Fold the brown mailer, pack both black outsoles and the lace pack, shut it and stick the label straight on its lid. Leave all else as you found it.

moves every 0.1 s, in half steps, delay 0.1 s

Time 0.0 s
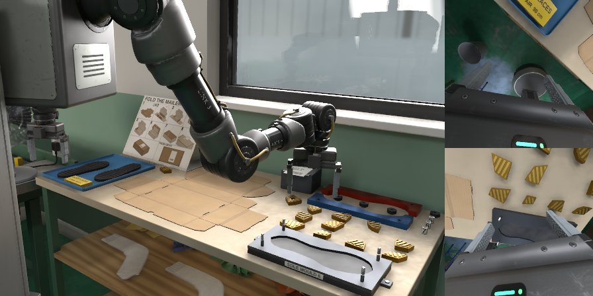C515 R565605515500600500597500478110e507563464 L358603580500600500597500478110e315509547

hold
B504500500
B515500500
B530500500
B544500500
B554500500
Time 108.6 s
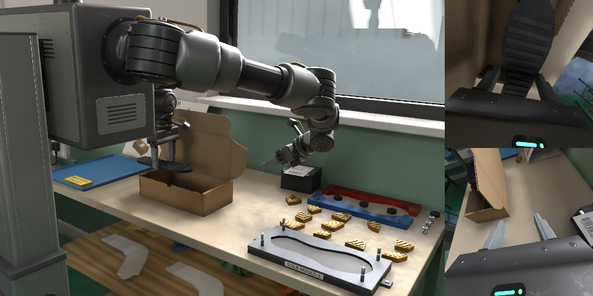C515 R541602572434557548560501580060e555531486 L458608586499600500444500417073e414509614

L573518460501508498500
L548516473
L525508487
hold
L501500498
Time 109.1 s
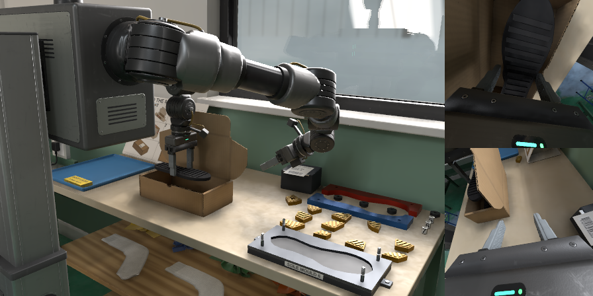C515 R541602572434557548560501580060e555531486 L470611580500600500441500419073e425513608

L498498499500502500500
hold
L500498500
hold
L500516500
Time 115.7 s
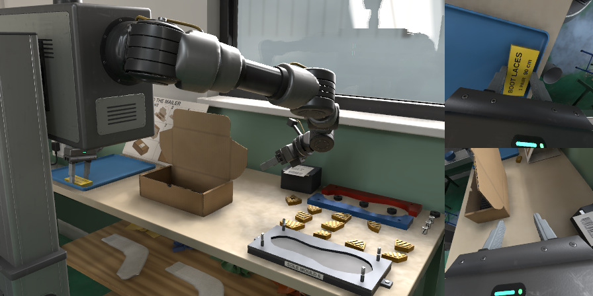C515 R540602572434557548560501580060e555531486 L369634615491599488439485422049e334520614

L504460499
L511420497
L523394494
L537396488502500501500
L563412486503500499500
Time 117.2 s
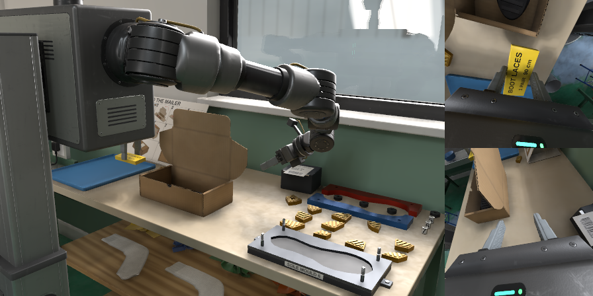C515 R540602572434557548560501580060e555531485 L427607602496600495440494421049e379512623

L605500453503500497500e614504485
L602500448503498497500e613500479
L603500446503498497500
L601502443503500497500
L601500445503500497500
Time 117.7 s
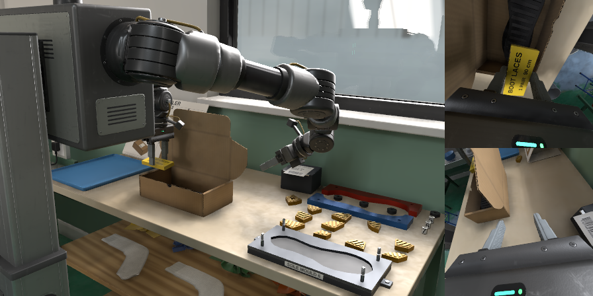C515 R540602572434557548560501580060e555531486 L453607589498600498440497420049e407513617

L587510449503500497500
L571518459503500497500
L548516475
L525510487
L508504496501500498500
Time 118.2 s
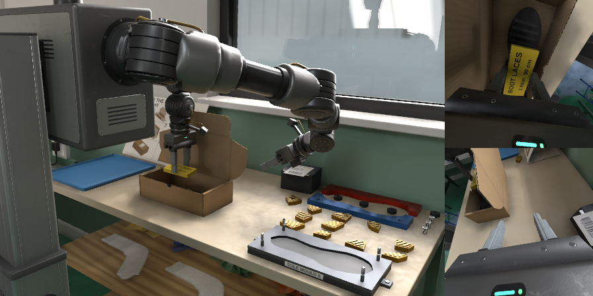C515 R541602572434557548560501580060e555531486 L469610580500600500440500420049e423517609

hold
hold
L500498500
hold
hold
L500526500
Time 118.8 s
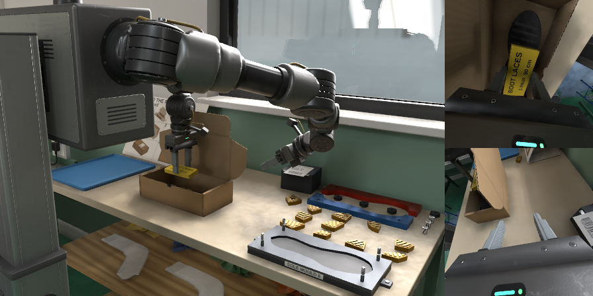C515 R541602572434557548560501580060e555531486 L470610580500600500440500420049e423517609

L500552500
L498568499e505544489
L500560500e505538489
L498548499e505530491
R492500504 L500534500
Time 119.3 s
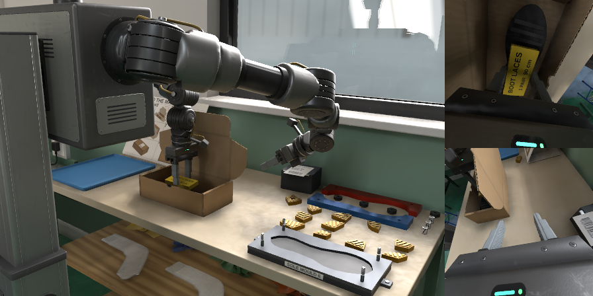C515 R541602572434557548560501580060e555531486 L470623580500600500440500420049e424526607

R463496526 L500522500
R428496543503500499500 L500514500
R418498523e504506489 L498514499
R431500487503500499500 L498518499
R444500466 L498516499
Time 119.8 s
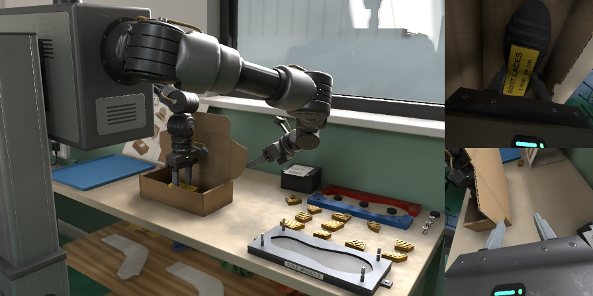C515 R527602577434557549559500580060e555533484 L470627580500600499440500420049e424528606

R445500468 L498512499
R443498482
R442498499500498500496
R444498512
R451500523499500502483
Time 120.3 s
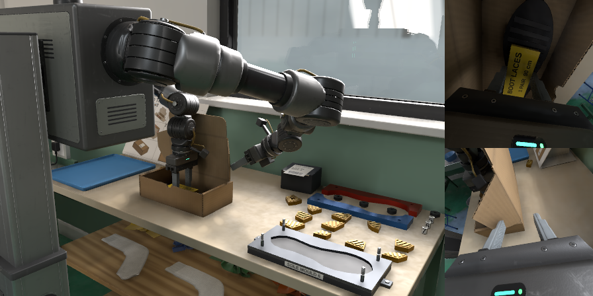C515 R514602572435558549559499581056e557535479 L470628580500600499440500420048e424529606

R460500527
R470500530500500500480
R477500528500500500500
R482498526500500500492
R487500515
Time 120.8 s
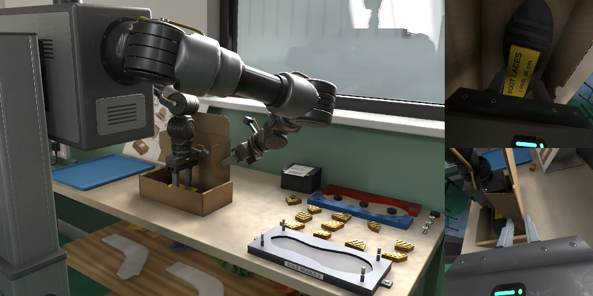C515 R506602578434557549559500581020e553537485 L470628580500600500440500420048e424529606

R494500505
hold
hold
hold
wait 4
L498502499
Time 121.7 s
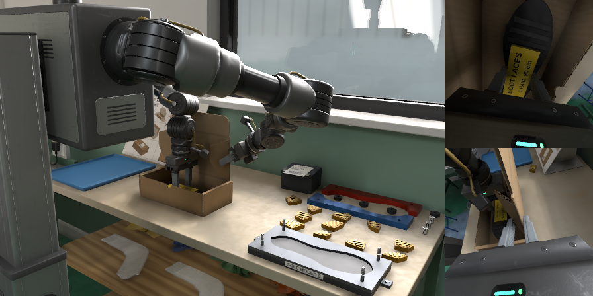C515 R505602579434557549559499581019e553537485 L470628580500600500440500420048e424529606

L498498499500502500518
L498498499
R502500501
hold
L500498500
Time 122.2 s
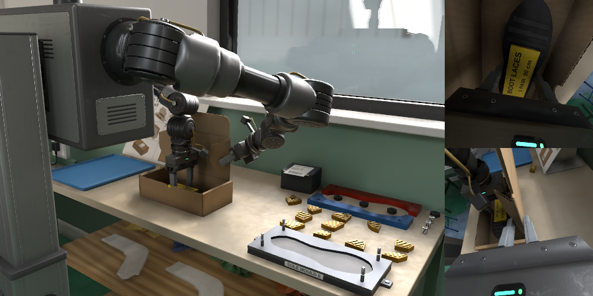C515 R505602579434557549559500581019e553537485 L469628580500600500439500420066e424529606

hold
L500492500
L500458500
L497420501501500498503
L484404512496500492500
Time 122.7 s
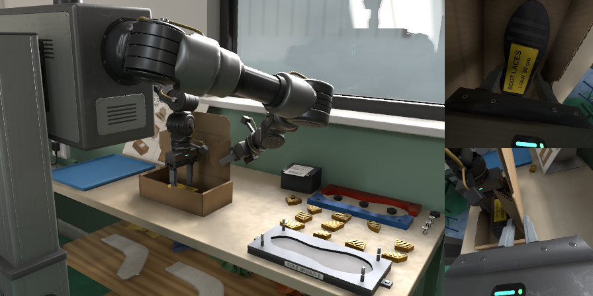C515 R505602579434557549559500581019e553537485 L469620580501600500439500420067e423523608

L464416522491500489500
L439444540483500480497e372468561
L426472550479500475495e335490560
L416484556476500470500e311504548
L416486556476500470500
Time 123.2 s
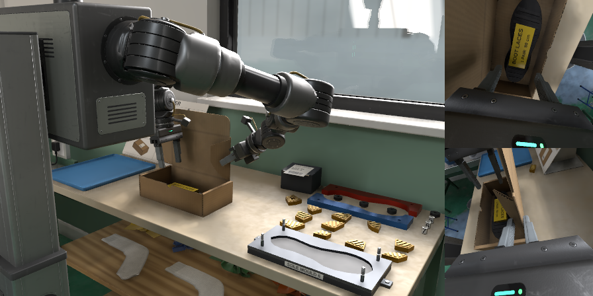C515 R505602579434557549559500581019e553537485 L455607590518597486439500420064e390517622

L418484554476500470500
L420484557476500470496
L428484564477500468500
L436488572476500470500
L451490583476500470500
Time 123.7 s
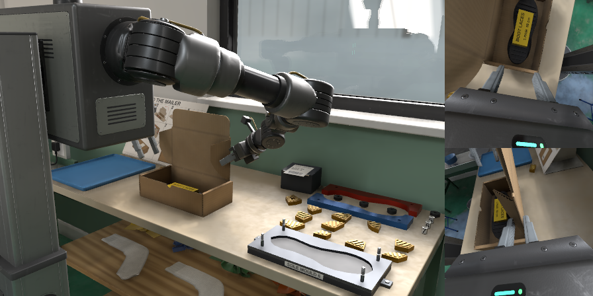C515 R505602579434557549559499581019e553537485 L436603605543584467439500420060e350519620

L465492592478500470500
L480494598478500470500
L494494599479498473500
L526498592484498478500
R499500502500500500490 L559500581488500484500
